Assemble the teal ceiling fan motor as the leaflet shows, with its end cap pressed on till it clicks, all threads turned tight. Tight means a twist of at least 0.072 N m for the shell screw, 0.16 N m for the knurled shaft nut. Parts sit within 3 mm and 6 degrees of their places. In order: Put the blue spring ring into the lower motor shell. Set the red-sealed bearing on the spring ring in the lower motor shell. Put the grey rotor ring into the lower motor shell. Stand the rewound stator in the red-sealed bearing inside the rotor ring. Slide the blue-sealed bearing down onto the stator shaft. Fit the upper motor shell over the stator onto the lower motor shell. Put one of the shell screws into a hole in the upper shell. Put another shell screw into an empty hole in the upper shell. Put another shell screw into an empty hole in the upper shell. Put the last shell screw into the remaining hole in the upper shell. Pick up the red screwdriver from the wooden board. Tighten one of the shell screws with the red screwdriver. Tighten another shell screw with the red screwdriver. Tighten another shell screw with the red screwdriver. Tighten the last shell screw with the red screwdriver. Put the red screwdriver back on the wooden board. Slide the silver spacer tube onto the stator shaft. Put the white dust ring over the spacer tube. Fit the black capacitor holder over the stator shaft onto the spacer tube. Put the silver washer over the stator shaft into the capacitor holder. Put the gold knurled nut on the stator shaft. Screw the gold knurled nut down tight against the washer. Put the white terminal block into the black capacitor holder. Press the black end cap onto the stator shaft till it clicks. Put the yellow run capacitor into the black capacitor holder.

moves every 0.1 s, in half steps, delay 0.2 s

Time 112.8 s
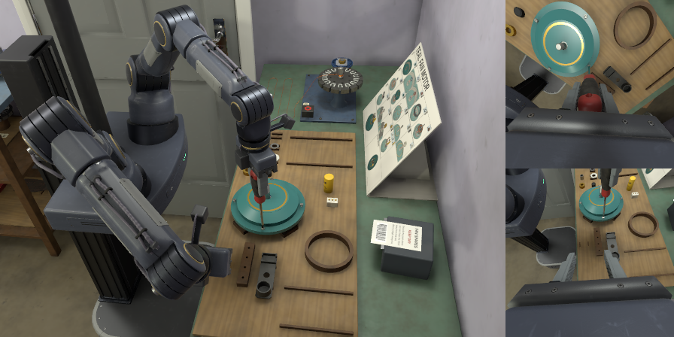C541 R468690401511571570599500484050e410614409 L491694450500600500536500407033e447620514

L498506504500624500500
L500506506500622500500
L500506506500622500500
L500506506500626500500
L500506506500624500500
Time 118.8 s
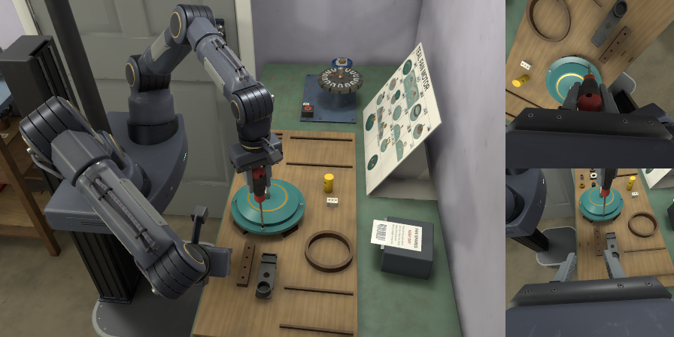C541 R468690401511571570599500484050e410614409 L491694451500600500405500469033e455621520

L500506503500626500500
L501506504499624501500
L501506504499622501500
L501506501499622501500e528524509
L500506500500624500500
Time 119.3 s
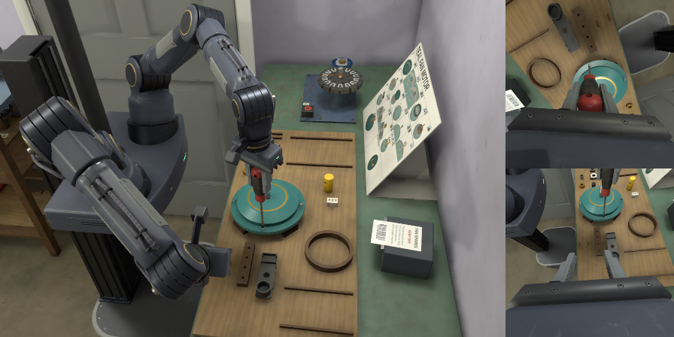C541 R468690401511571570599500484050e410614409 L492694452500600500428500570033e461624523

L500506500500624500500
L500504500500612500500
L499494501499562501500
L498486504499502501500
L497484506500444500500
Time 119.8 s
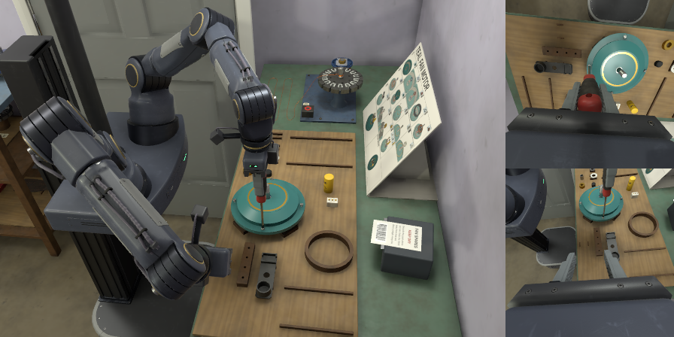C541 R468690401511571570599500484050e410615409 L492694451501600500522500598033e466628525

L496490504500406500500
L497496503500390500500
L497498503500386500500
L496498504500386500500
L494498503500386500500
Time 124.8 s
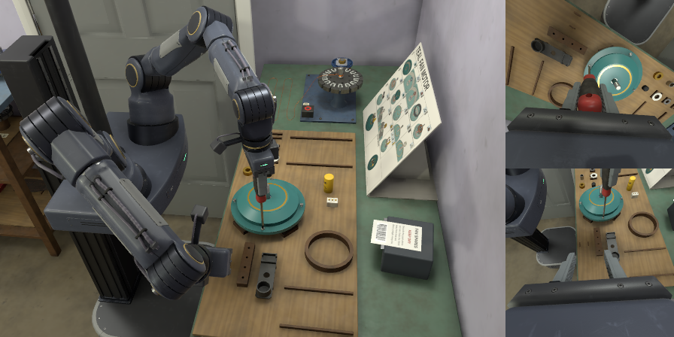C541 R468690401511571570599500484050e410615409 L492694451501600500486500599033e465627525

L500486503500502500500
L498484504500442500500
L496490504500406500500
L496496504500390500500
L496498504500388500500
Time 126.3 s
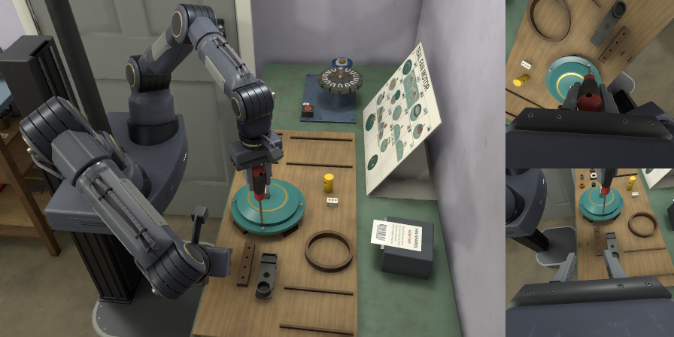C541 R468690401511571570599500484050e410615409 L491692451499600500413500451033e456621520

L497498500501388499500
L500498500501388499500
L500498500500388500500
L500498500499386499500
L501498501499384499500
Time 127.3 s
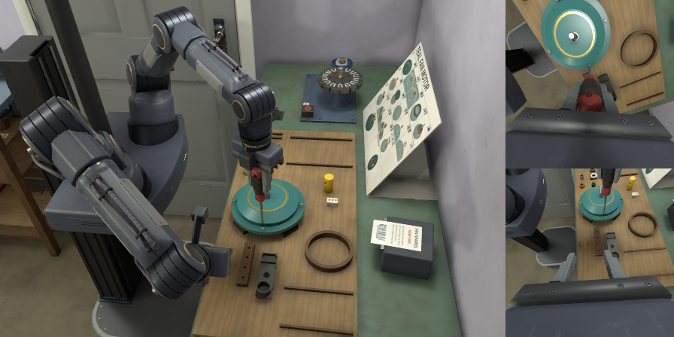C541 R468690401511571570599500484050e410615409 L492692450500600500583500445033e446620513

L497514503500474500500
hold
hold
L500506503500500500500
hold
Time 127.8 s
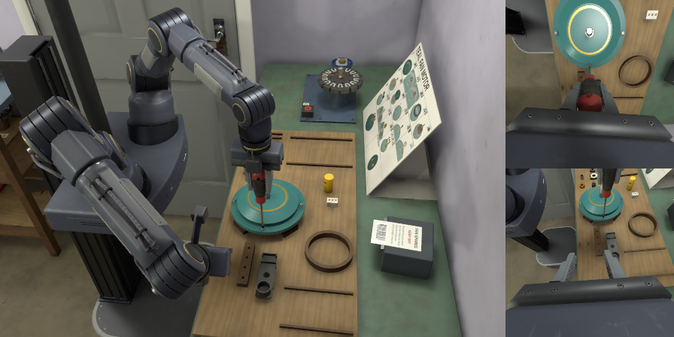C541 R468690401511571570599500484050e410615409 L492694450500600500597500476033e444621511

hold
L497506503500550500500
L497506503500598500500
L496506504500620500500
L496506504500622500500
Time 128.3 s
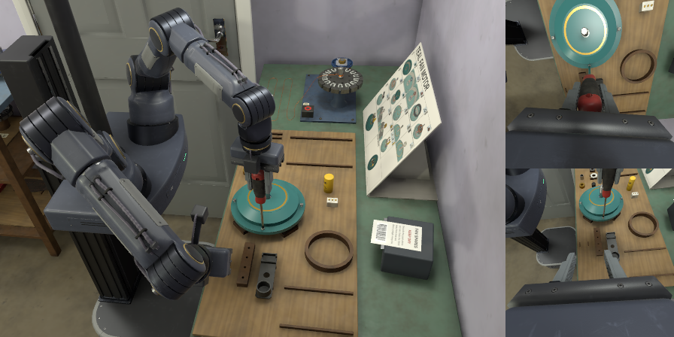C541 R468690401511571570599500484050e410615409 L492694450500600500590500456033e444621511

L496506504500622500500
L497506506500624500500
L497506506500622500500
L497506506500624500500e532508519
L500506506500622500500
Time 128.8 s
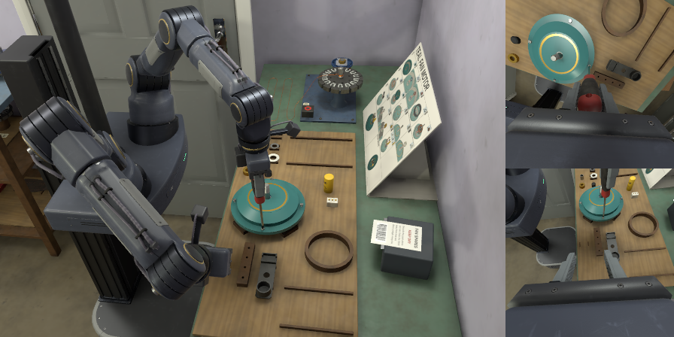C541 R468690401511571570599500484050e410615409 L491694450500600500503500400033e449620515

L500506506499624501500
L500506506499624501500
L498506504500626500500
L498506504500622500500
L501506504500624500500
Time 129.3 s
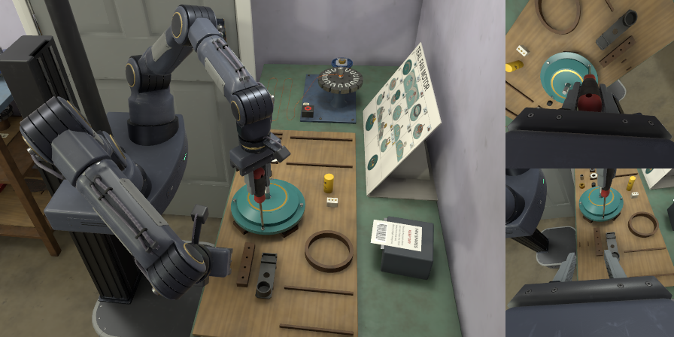C541 R468690401511571570599500484050e410615409 L491694451500600500414500450033e456622520

L501506504499622501500
L501506504499624501500
L500506503500626500500
L501506501500624500500
L501506501500624500500
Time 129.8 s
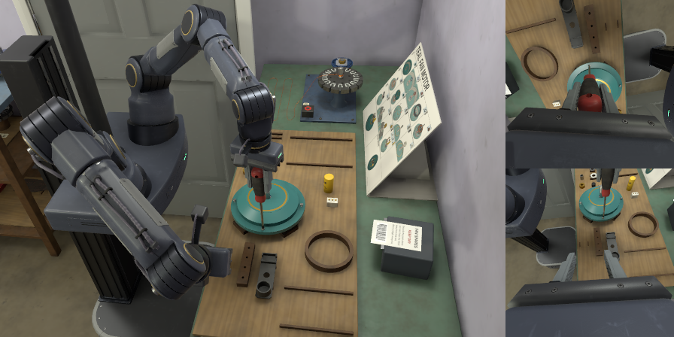C541 R468690401511571570599500484050e410615409 L492694452500600500415500553033e461624523

L501506501499622501500
L501506501499622501500
L500504500500612500500
L499496501500564500500
L497486503500500500500
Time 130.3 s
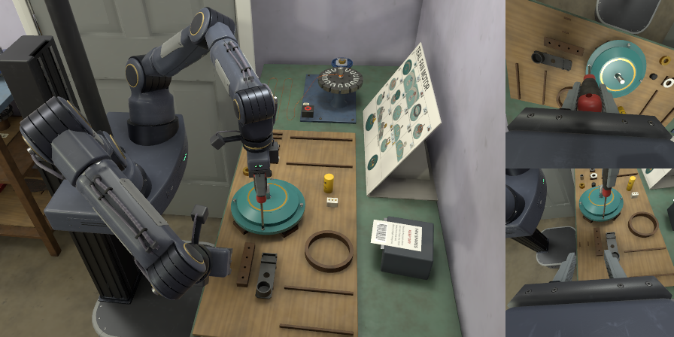C541 R468690401511571570599500484050e410615409 L492694451500600500507500600033e466628525

L497484506500442500500
L496490504500408500500
L496496504500392500500
L497498503500386500500
L497498503500384500500
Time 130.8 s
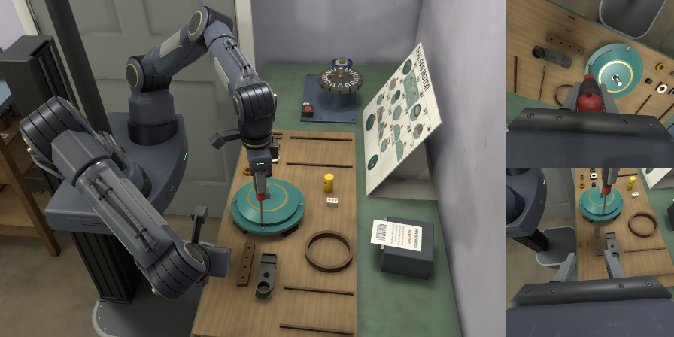C541 R468690401511571570599500484050e410615409 L492693451500600500478500597033e465627525

L496498504500388500500
L494496503500386500500
L496496501500388500500
L496498501500386500500
L496498501501388499500
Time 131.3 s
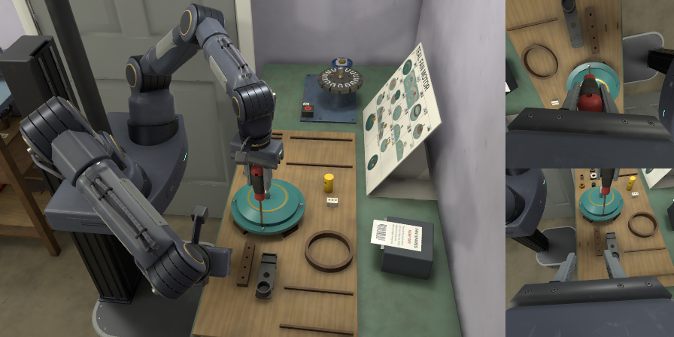C541 R468690401511571570599500484050e410615409 L491692451499600500405499530033e460624523

L496498501501386499500e487496490
L497498500499388499500
L499500501499386499500
L497498500500388500500
L499498499500384500500
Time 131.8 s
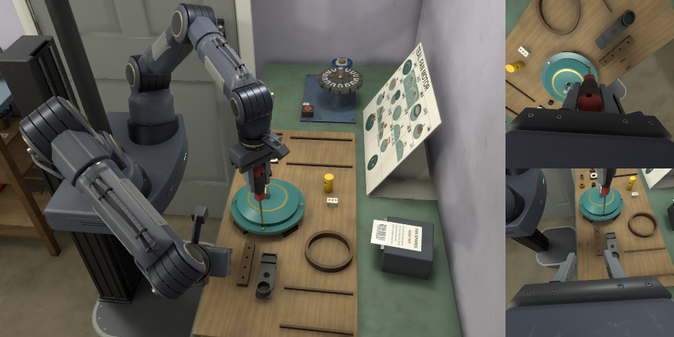C541 R468690401511571570599500484050e410614409 L491692451500600500424500435033e456621521

L500498500500388500500
L500498500500388500500
L500498500500384500500
L500498500499388499500
L501498501499388499500
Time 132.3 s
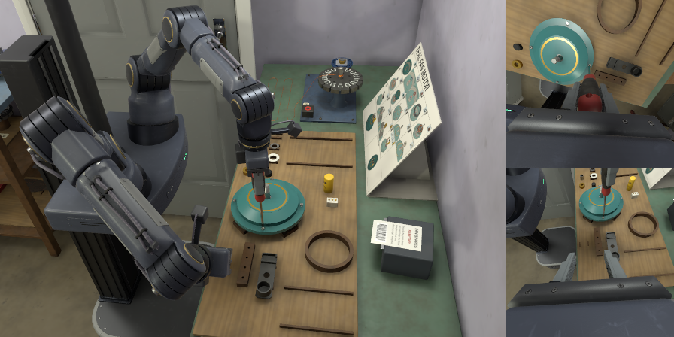C541 R468690401511571570599500484050e410614409 L491692450500600501517501401033e451621517

L500498503499386499500
L500500503500392500500
L500508503500416500500
L500518503500446500500
L500516503500472500500
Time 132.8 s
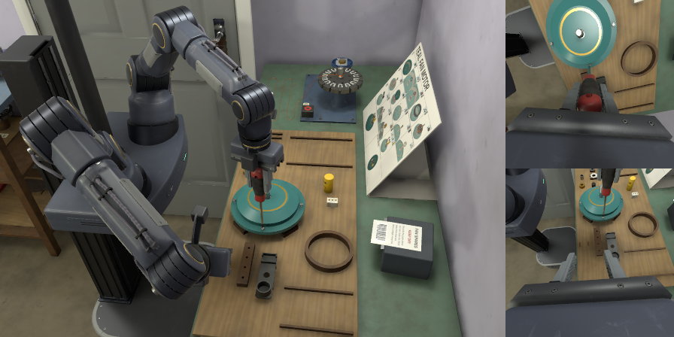C541 R468690401511571570599500484050e410614409 L492693450500600500591500459033e446620513

hold
hold
L497506503500542500500
L496506504500584500500
L496506504500604500500
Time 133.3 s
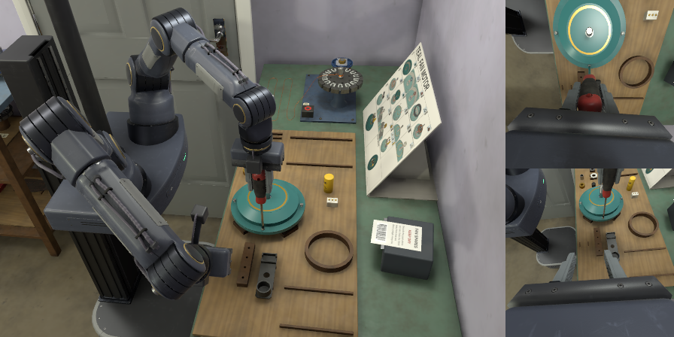C541 R468690401511571570599500484050e410615409 L492694450500600500597500474033e445621512

L496506504500606500500
L496506504500608500500
L497506506500606500500
L498506504499606501500
L498506504500606500500
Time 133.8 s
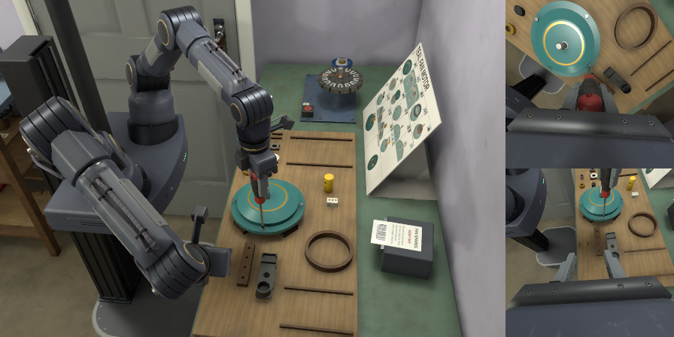C541 R468690401511571570599500484050e410615409 L491694450501600500539500408033e449620515

L498506504500606500500
L497506506500606500500
L497506506500606500500
L498506504500606500500
L500506506499606501500
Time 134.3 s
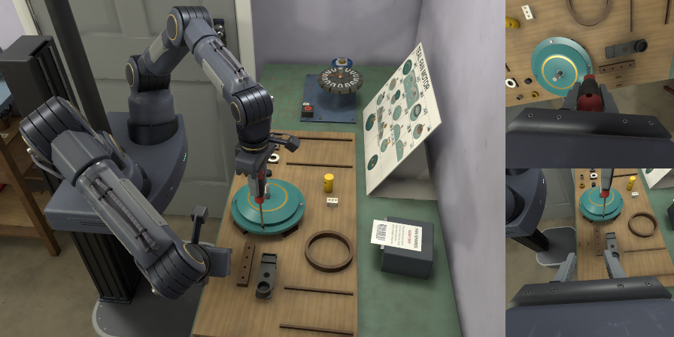C541 R468690401511571570599500484050e410615409 L491694451500600500449500414033e454621518

L500506506499606501500
L500506506500606500500
L500506503500608500500
L501506504500608500500
L501506504500602500500
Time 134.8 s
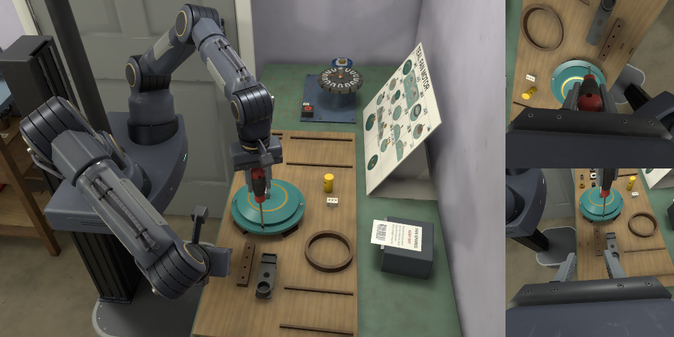C541 R468690401511571570599500484050e410615409 L491694451500600500401500490033e458623521

L501506504499588501500
L500506503500570500500
L500506503500564500500
L500506503500558500500
L500506503500538500500
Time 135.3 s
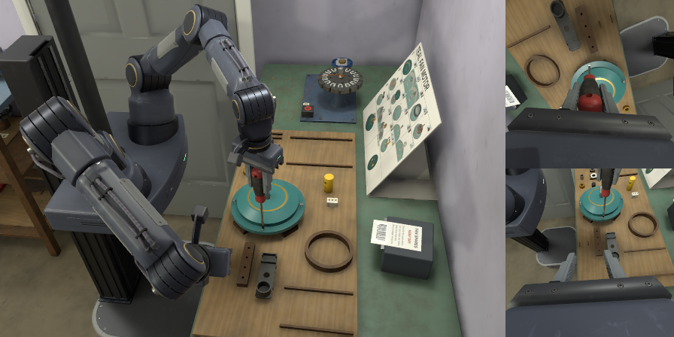C541 R468690401511571570599500484050e410615409 L492694451500600500421500561033e462625524

hold
hold
L497496503500500500500
L498482504500496500500
L500460506
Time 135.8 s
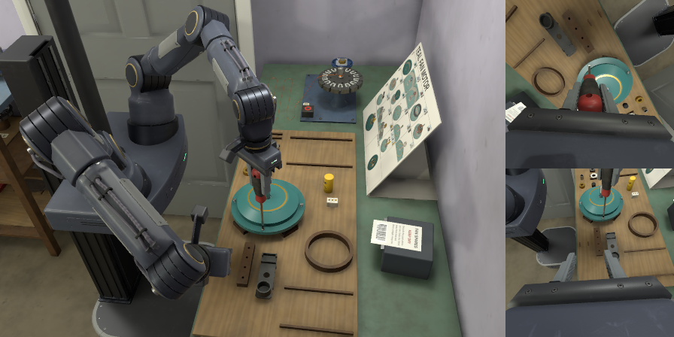C541 R468690401511571570599500484050e410615409 L492694451500600500435500576033e463626524

L504446507499492501500
L512454513500456500500
L525470520500414500500
L529480525500394500500
L532482528500390500500
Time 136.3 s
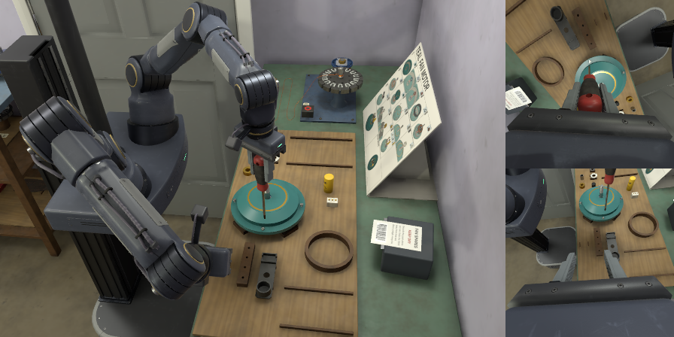C541 R468690401511571570599500484050e410614409 L494685453500600500419500559033e462624524

L533486526500390500500
L535492528500390500500
L536498529501388499500
L538500531501386499500
L536502529499390499500e510506504
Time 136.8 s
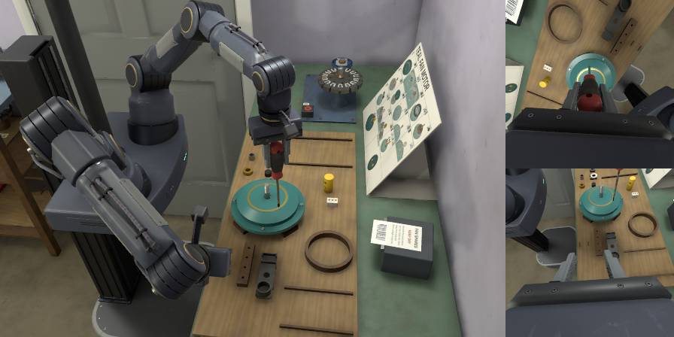C541 R468690401511571570599500484050e410614409 L503682459499600500407499464033e461622525

L536502529499388499500e510506504
L532504528500390500500
L528504523500388500500
L525506520500390500500
L524508519500388500500
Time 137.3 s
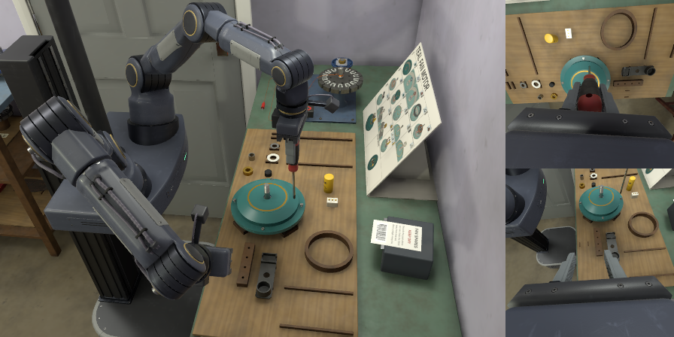C541 R468690401511571570599500484050e410614409 L513684466500600500480500402033e462623526

L514514514500390500500
L505516509499388499500
L500516506500388497500
L501514504500398500500
L501510504500432500500
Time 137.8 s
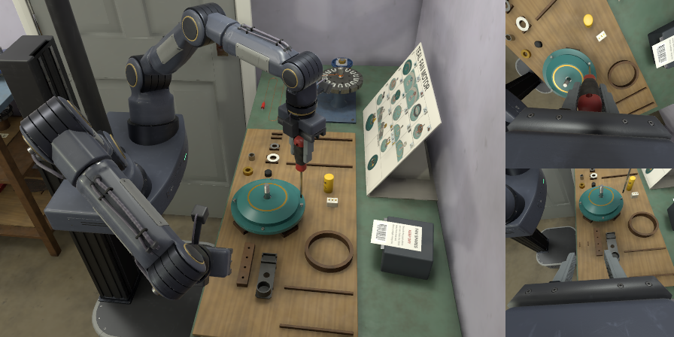C541 R468690401511571570599500484050e410614409 L517687469500600500572500431033e461623524

hold
L497496503500496500500
hold
hold
L499512501
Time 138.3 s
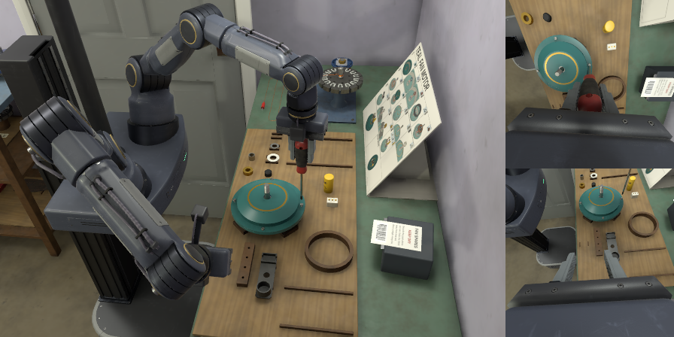C541 R468690401511571570599500484050e410614409 L518689469500600500594500465033e460623523

L499524501
L499528501
L500522503499508499500
L497512503499550499500
L496508504500594500500
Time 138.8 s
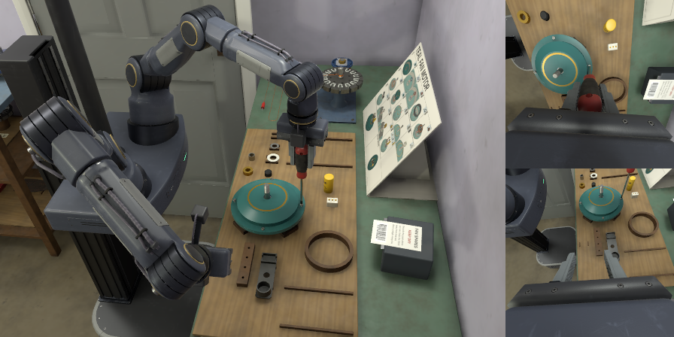C541 R468690401511571570599500484050e410614409 L518693469500600500593500464033e461624522

L497508503500616500500
L497508506499622501500
L497508506500626500500
L497508506500624500500
L497508506500626500500
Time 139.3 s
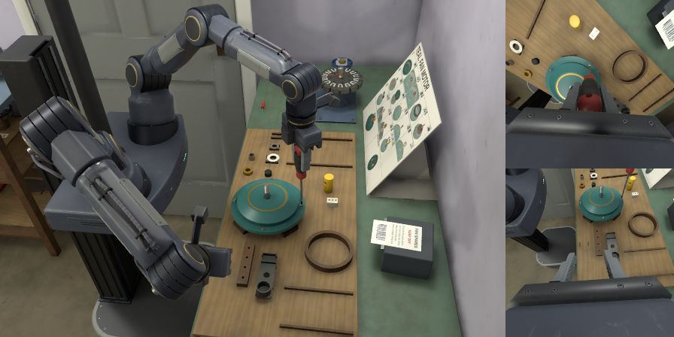C541 R468691401511571570599500484050e410615409 L517693470500600500533500405033e463624525

L497508506500626500500
L498508504500624500500
L500508506500626500500
L500508506499622501500
L500508506499624501500
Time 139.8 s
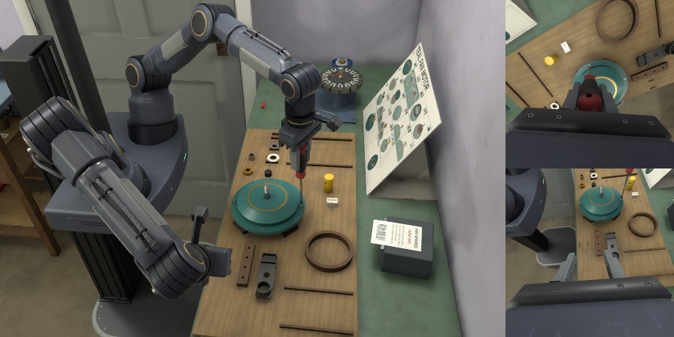C541 R468690401511571570599500484050e410615409 L517693470500600501430501429033e467625529

L501508504500626500500
L500508503500626500500
L501508504499624501500e522518515
L501508504499626501500e522520515
L500508503499622501500e520520512
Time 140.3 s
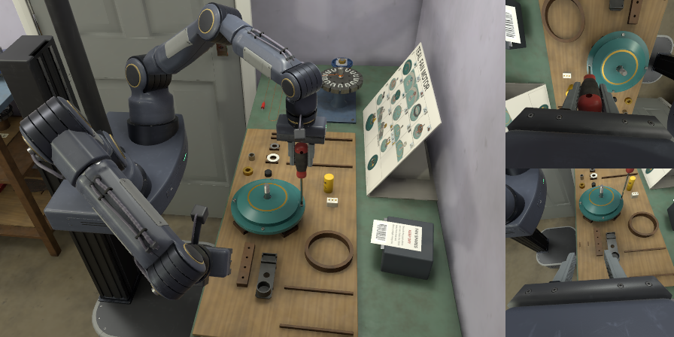C541 R468690401511571570599500484050e410615409 L518693471500600501405500532033e470627533

L500508500500624500500
L500508500500626500500
L500506500500616500500
L500496503499564501500
L498488504499498501500
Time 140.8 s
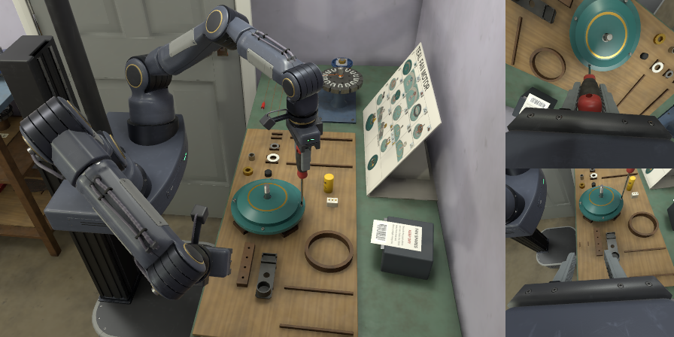C541 R468690401511571570599500484050e410615409 L518694470501600500485500599033e474631535

L497486506500440500500
L496490504500406500500
L496496504500390500500
L496498504500388500500
L494498503500388500500
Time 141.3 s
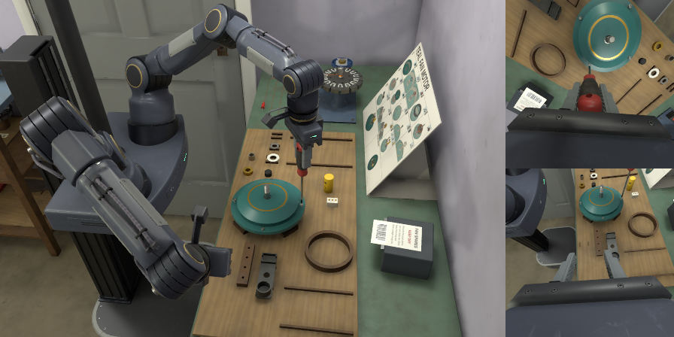C541 R468690401511571570599500484050e410615409 L518692471500600500455500590033e474630535

L494498503500386500500
L494498503500386500500
L496498501500386500500
L496498501500384500500
L496498498500388500500e493496490
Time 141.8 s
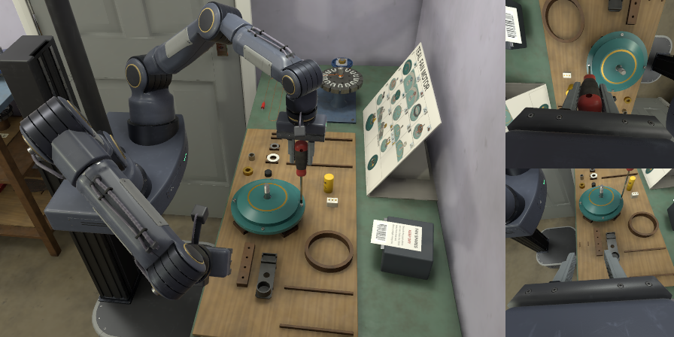C541 R468690401511571570599500484050e410615409 L518692471500600500400500509033e470627533

L497498500500388500500
L497498500500386500500
L497498500500386500500
L497498500500386500500
L499498499500388500500
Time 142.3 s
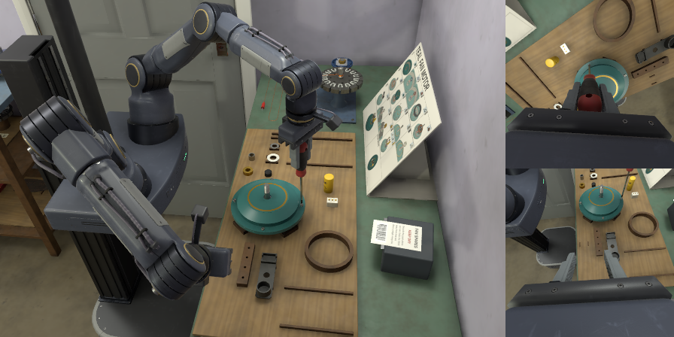C541 R468690401511571570599500484050e410614409 L517692470500600500441500420033e467625531

L500498500500386500500
L500498500499386499500
L500498500499386499500
L501498501500388500500
L500498503500390500500
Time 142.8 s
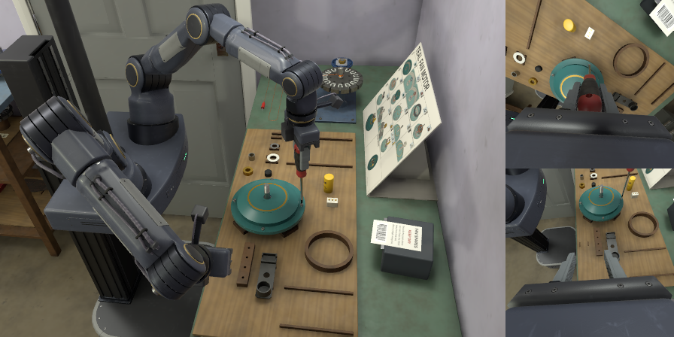C541 R468690401511571570599500484050e410614409 L518692469500600500538500408033e464624527

L500498503500386500500
L500498503500392500500
L500510503500418500500
L500518503499446499500
L500514503500474500500
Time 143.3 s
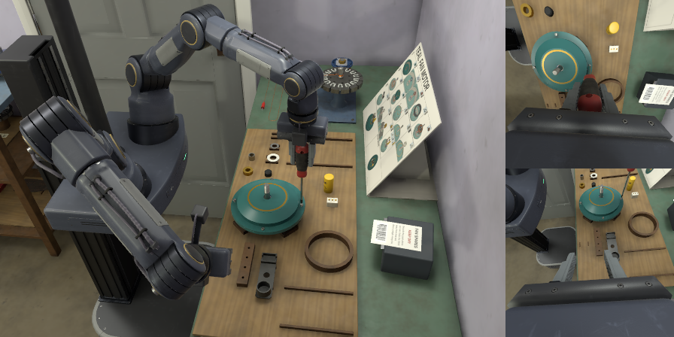C541 R468690401511571570599500484050e410614409 L518692469500600500598500481033e461624522

L498508504500490500500
hold
hold
L497508503500550500500
L496508501500598500500
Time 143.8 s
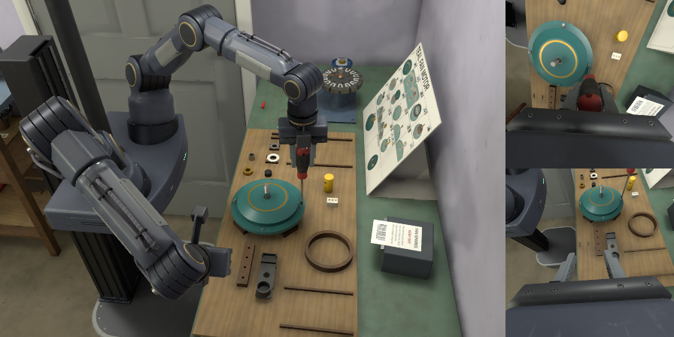C541 R468690401511571570599500484050e410614409 L518694469500600500600500499033e460624521

L496508501500618500500
L496508504500624500500
L496508504500624500500
L497508506500622500500
L497508506500624500500
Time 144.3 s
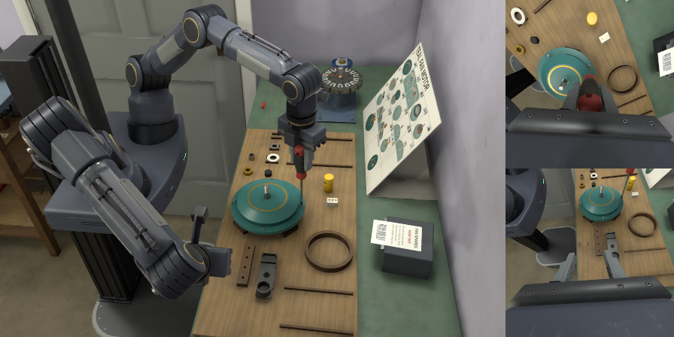C541 R468690401511571570599500484050e410614409 L518694469500600500564500423033e462624524

L497508506499624501500
L497508506500622500500e522512520
L497508506500622500500
L500508506499624501500
L500508506499624501500
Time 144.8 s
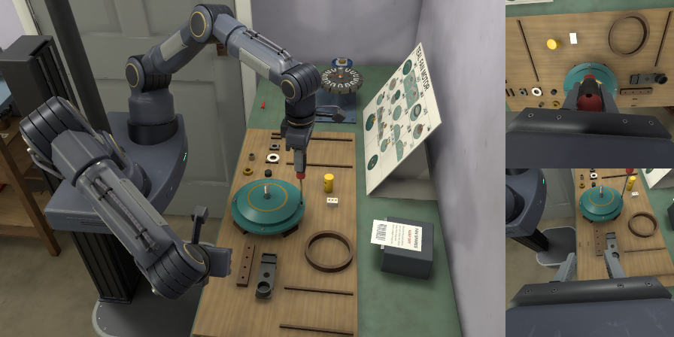C541 R468691401511571570599500484050e410615409 L517694470500600501462501408033e466625529

L500508506500624500500
L498508504500624500500
L501508504499624501500
L501508504499624501500
L500508503499626501500
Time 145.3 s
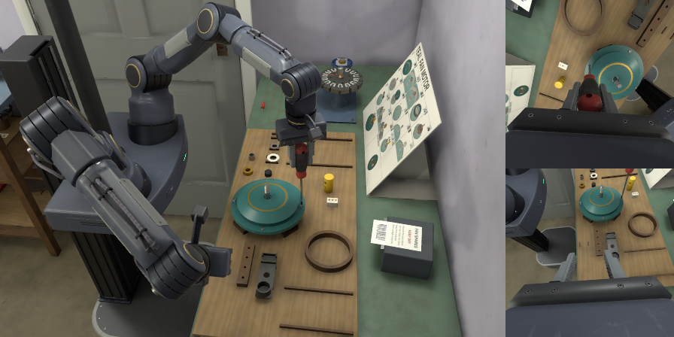C541 R468690401511571570599500484050e410615409 L517694471500600501401500490033e470627532

L500508503500622500500
L501508501500622500500
L501508501499624501500
L501508501499626501500
L499506501500614500500
